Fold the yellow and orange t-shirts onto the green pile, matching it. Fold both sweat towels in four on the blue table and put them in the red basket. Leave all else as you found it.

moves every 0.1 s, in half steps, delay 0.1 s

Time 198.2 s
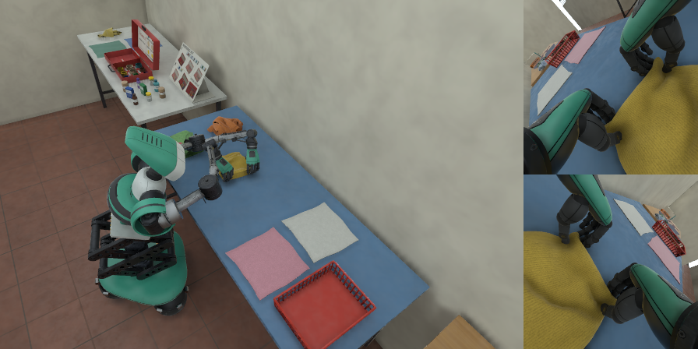C544 R474841591500600501584501445014t515525625i521557626m504551626r488552622l472553609e459789520 L505841605500600501490499599019t515480625i522446626m504447626r487452621l472448609e428818634

R500506500i500492499m500495499r500495500 Li500508498m500506499
Ri500491498 Lt501482497i499509497m500504497
R500506500t500508499i500494498m500496498 Lt503466490i498516493m501508495
Rt502524494i499488495m501493496 Lt505454481i497523488m501512493
Rt504538486i498481491m501489494 Lt505460482i497522489
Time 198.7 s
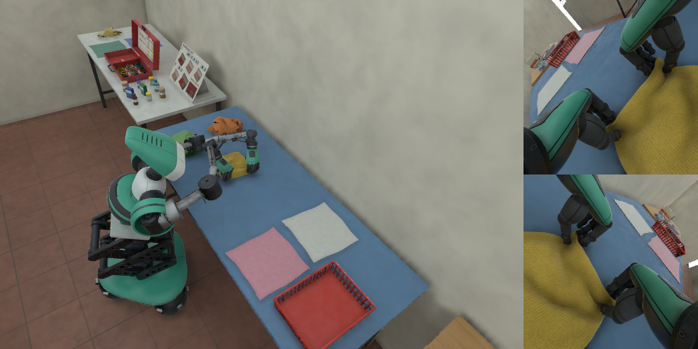C544 R474841591500600501584501445006t515527625i521549625m504548626r488547622l472549609e459789520 L505841605500600501490499599005t516470623i521451625m505451625r487453621l472451609e428818634

Rt505544480i497479489m502488493 Lt504462482
Lt504462482i497524488m499514493
Ri498478489 Lt504461481i496524487m498514493
Rt505541479i497476488
Lt505459481
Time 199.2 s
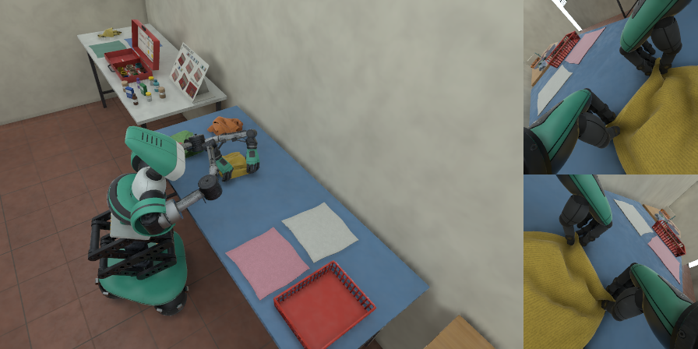C544 R474841591500600501584501445002t516532624i521550626m502548626r488547622l472549609e459789520 L505841605500600500490500599003t515469624i522451625m504451626r487453621l472451609e428818634

hold
L501508502
Rt505542479 Lt505460480m501514492
R500508500
Ri497476487
R500506500
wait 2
L504506501
hold
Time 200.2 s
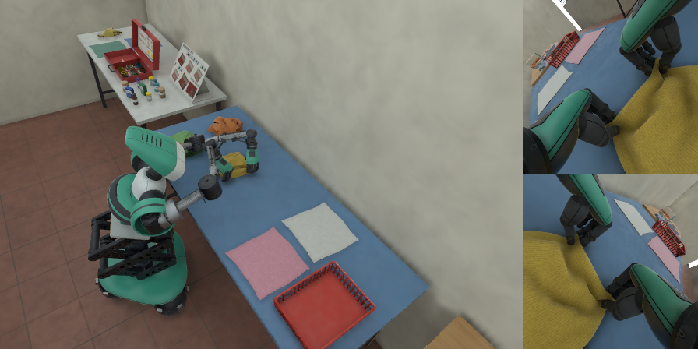C544 R474841591500600501584501445002t516532624i521550626m502548626r488547622l472549609e459789520 L505841605500600500490500599003t516468624i522450626m504451626r487453621l472451609e428818634

L502508501
hold
hold
hold
R499488502498500499500 L501488504
R499472504496498499500 L500470506
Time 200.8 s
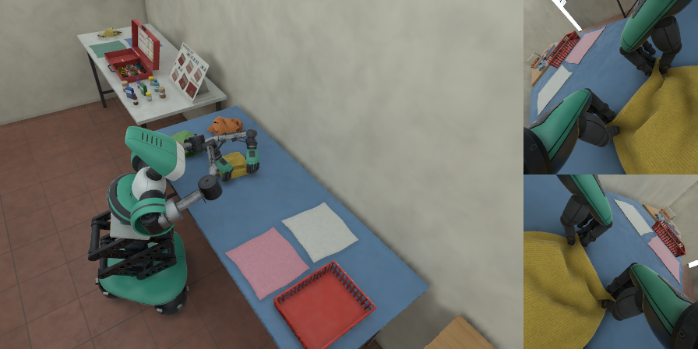C544 R474840591500600500584500445002t516532624i521551626m502548626r488547622l472549609e459789520 L505841605500600501490499599003t516468624i522450626m504451626r487453621l472451609e428818634

R497462505 L498458508498498499500
R495460505500498500500 L494458507t505460480
R495460503500496500500 L494460509500496500500
R498462501500496500500e490470497 L496462509500496500500
R497462503500494500500e485462496 L496460509500494500500
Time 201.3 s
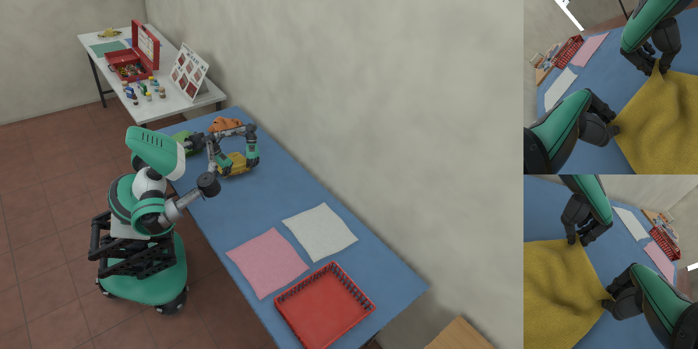C544 R473831592500600499585500448002t516532624i521551626m502548626r488547622l472549609e457784521 L504831607500600500487500599003t516468624i522450625m504451626r487453621l472451609e428813635

R497458505500494500500e484464500 L493458511500494500500
R495456505500492500500e488474499 L491458512500492500500
R495454503500492500500e488474497 L492454516500492500500
R498454501500488500500e489472493 L490454516500490500500
R498454501500486500500e484462492 L490452516500486500500
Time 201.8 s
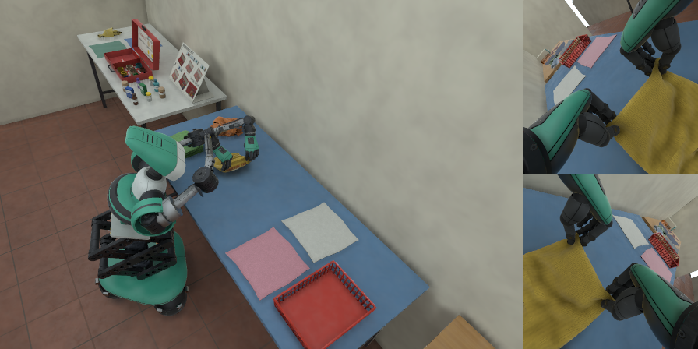C544 R473819593500600499589499454002t516533624i521551626m502548626r488547622l472549609e453776520 L502820611500600500480500598003t515468624i522450625m504450626r487453621l472451609e427809636

R498452499500486500500e487466488 L490452516500484500500
R501450496500486500500e491474485 L490452514500484500500
R504450493500482500500e499480479 L491450510500484500500
R507452489500480500500e500478477 L492452508502482501500
R508450486500480500500 L490448508500478500500
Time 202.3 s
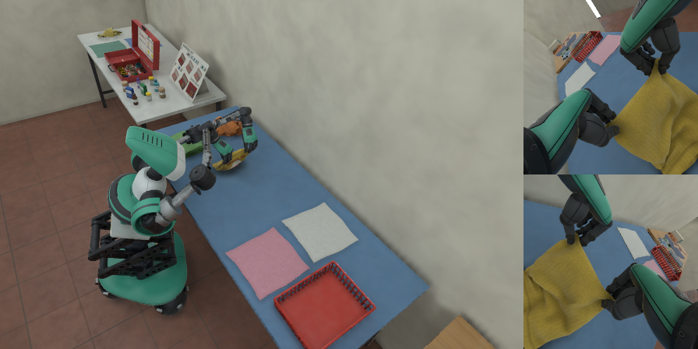C544 R473807592501600499595499468002t517533624i521551626m502548626r488547622l472549609e451769516 L500807614500600500466500594003t515468624i522450625m504450626r487453621l472451609e425803638

R507450483499478502500 L486450507500476500500
R509450482499476502500 L484450506500476500500
R509452482500474500500 L484454504500476500500
R509456482500474500500 L485456502500474500500t506460480
R509460480500476500500 L485460500500474500500
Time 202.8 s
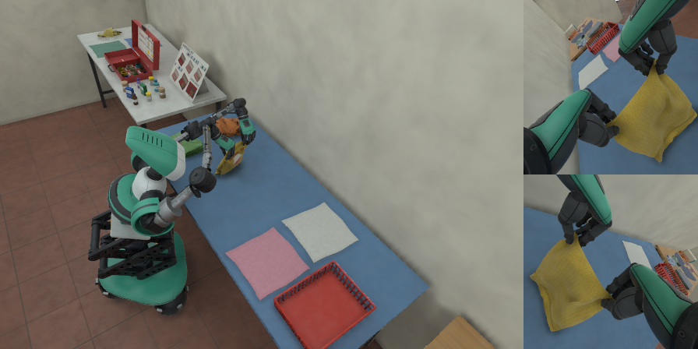C544 R476795588500600499599500489001t518534624i521552626m502548626r488547622l472549609e453765507 L496795615500600499446501584003t514468624i522450625m504450627r487453621l472451609e422799641

R511466480500476500500 L486464496500476500500
R514468477500476500500 L487468494500476500500
R515470475500476500500 L488470491502476501500e487484509
R517470475499476502500 L489470489502476501500
R517472475499476502500 L487472486500478500500
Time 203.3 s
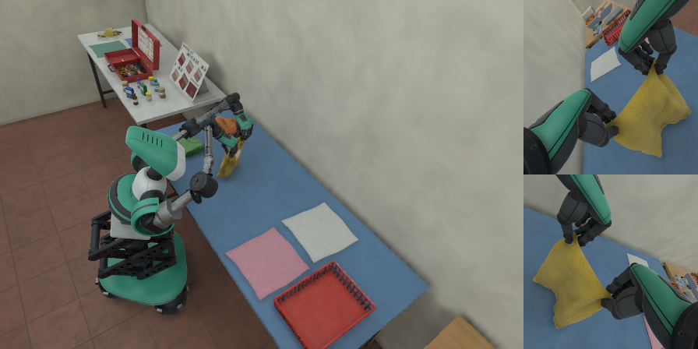C544 R479787582500600499599500510001t519534624i521552626m502548626r488547622l472549609e456764498 L493787613500600500430500571003t513468624i522451625m504450627r487453621l472451609e419796643

R517476474502476501500 L490474485500478500500
R515478475500478500500 L490478485500476500500
R517478475500478500500 L488478482500478500500
R514480479500480500500m503488493 L488480484500478500500
R514480479500480500500 L490480485500478500500t507460480
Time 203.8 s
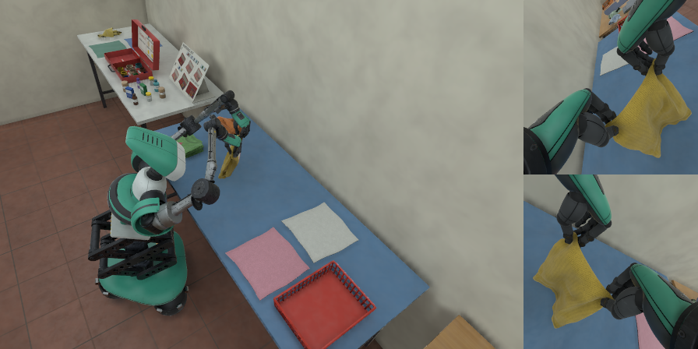C544 R484781576501600499595500530001t519534624i521552626m503548626r488547622l472549609e458765490 L490781610500600500417500556003t513468624i522451625m503450627r487452621l472451609e417794644

R514482479499480502500 L490482485500480500500
R515482481500480500500 L490482485500482500500
R515484483500482500500 L490484485500482500500
R513484483500484500500 L490484483500482500500
R513486483500484500500 L490486483500482500500
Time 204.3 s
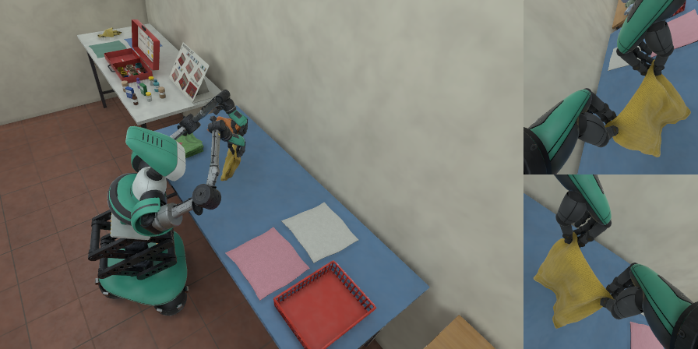C544 R487777571500600499589500545001t520535624i521552626m505548626r488547622l472549609e460767485 L488777606500600500409500541002t512468624i522451625m503450627r487452621l472451609e417791644

R510486484500484500500 L490486483500482500500
R512488485499484502500 L491488485500484500500
R512488485501484502500 L491488485500484500500
R510490486502486501500 L492490483500484500500
R510490486500486500500 L492488483500484500500e497484497
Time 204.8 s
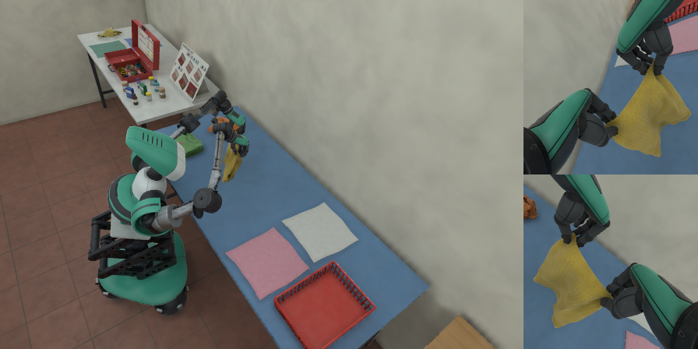C544 R491774568500600500582500557000t521535624i521552626m505548626r488547622l472549609e461769481 L485774601500600499404500526003t512468624i522451625m503449627r487452622l472451609e417789642

R510490486500486500500 L492488483502486501500e495480497
R509490488500486500500 L491490485502488501500e497482497
R506494491 L497494489500492500500e497486495
hold
hold
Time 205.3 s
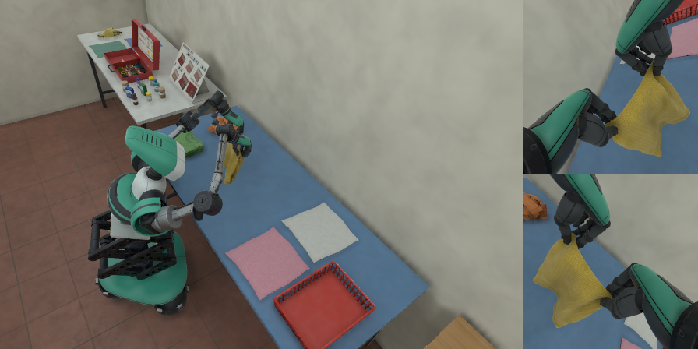C544 R492772565500600500577500564000t521535624i521552626m505548626r488547622l472549609e462770479 L484772598500600500402500518002t511467624i522451625m503449627r487452622l472451609e416785642

hold
hold
hold
hold
hold
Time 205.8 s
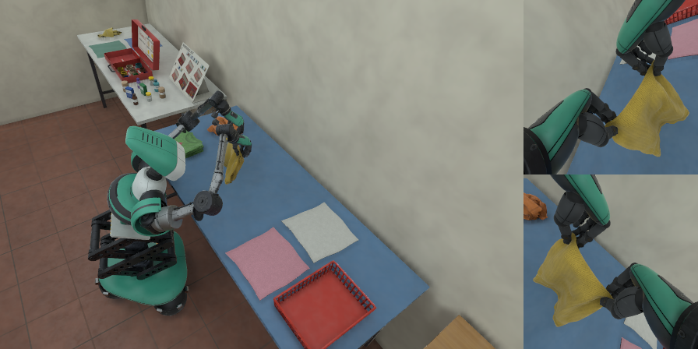C544 R492772565500600500577500564000t521535624i521552626m505548626r488547622l472549609e462770479 L484772598500600500402500518002t511467624i522451625m503449627r487452622l472451609e416785642

hold
hold
hold
L498500499
hold
